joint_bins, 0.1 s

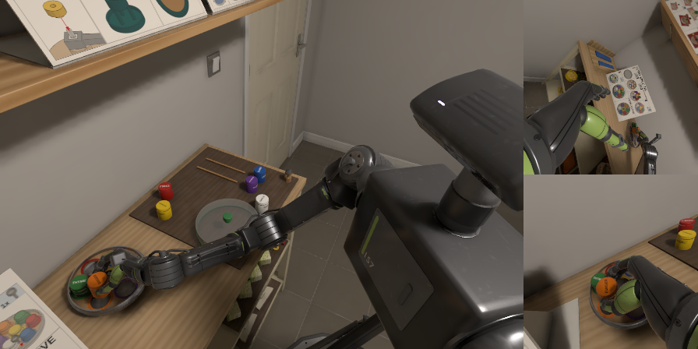R joints 37 12 -29 78 -25 -73 125, 684 -238 84, 78 13 -62, 17 -98 0, 40, tips 15 19 124, 24 74 125, 7 74 125, -10 43 56, -22 42 51. L joints -1 28 45 134 79 -79 81, 393 307 299, 45 -89 -9, -84 -45 30, 96, tips 15 12 123, 21 -106 124, 4 -106 125, -13 -107 122, -28 -104 102. Torso joints 473. Base. Camera 404 241 795, -19 -74 -64, -98 21 4

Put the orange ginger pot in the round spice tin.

125 127 127 126 121 134 137 68 128 128 128 128 128 128 128 128 128 128 128 128 128 128 128 128 128 128 128 128 128 128 255 128 128 128 128 128 128 128 128 128 128 128 128 128 128 128 128 128 128 128
